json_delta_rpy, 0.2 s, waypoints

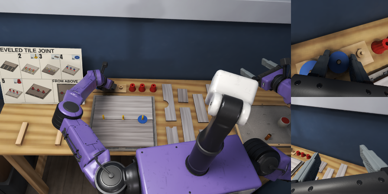R 416 -375 393, 94 16 -29, 22 -95 21, 94. L 722 205 33, 47 -37 -80, -62 -78 0, 47. Base. Camera -183 236 1048, 60 -16 -78, -19 -98 6

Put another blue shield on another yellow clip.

{"right": {"position": {"x": -0.1, "y": 0.1, "z": 0.0}}, "left": {"position": {"x": -0.2, "y": 0.7, "z": 4.4}, "grip": 0.46}}
